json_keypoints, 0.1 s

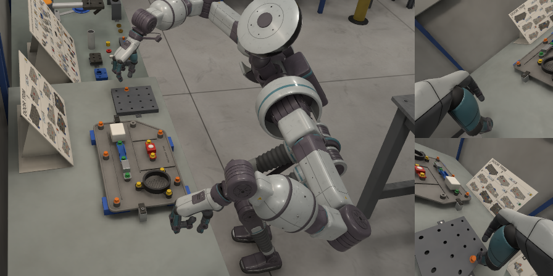R 682 -274 103, 0 0 -100, 82 58 0, 15, tips 21 34 153, 23 83 155, 9 54 93. L 518 664 193, 1 -1 -100, -100 2 -1, 29, tips 22 -24 153, 22 -92 155, 9 -54 92. Base. Camera 717 1616 1348, -17 -75 -64, -98 14 10
{"right": {"points": [681.5, -273.5, 223.1, 667.4, -283.8, 103.1, 695.7, -263.9, 103.0], "thumb": [21.0, 33.5, 152.9], "index": [23.1, 82.6, 155.0], "middle": [8.8, 54.4, 92.7]}, "left": {"points": [516.6, 665.6, 313.3, 493.4, 664.7, 193.1, 542.4, 663.5, 193.6], "thumb": [21.6, -24.0, 153.1], "index": [21.6, -92.5, 154.8], "middle": [8.8, -54.2, 92.4]}, "base": [0.0, 0.0, 0.000]}

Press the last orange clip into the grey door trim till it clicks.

{"right": {"points": [677.9, -284.9, 197.0, 663.6, -295.2, 77.1, 691.6, -275.5, 76.9], "thumb": [21.5, 33.6, 152.9], "index": [23.0, 82.5, 155.0], "middle": [8.0, 54.1, 92.1]}, "left": {"points": [517.1, 665.9, 313.7, 493.8, 665.1, 193.5, 542.7, 663.9, 193.9], "thumb": [21.3, -23.7, 153.1], "index": [21.6, -92.1, 154.1], "middle": [8.8, -54.3, 92.6]}, "base": [0.0, 0.1, 0.000]}
